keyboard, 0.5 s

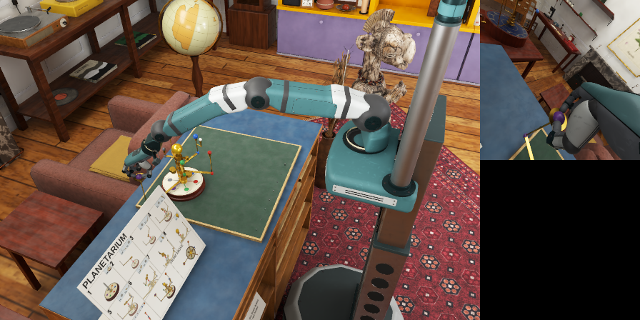R -409 1027 1090, -1 100 0, -100 -1 10, 11, tips 18 28 106, 18 65 107, 6 44 64. Base. Camera 1241, -3 66 75, 100 4 0

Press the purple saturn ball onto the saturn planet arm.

> r8 w1 x11 middle 0 1 -1
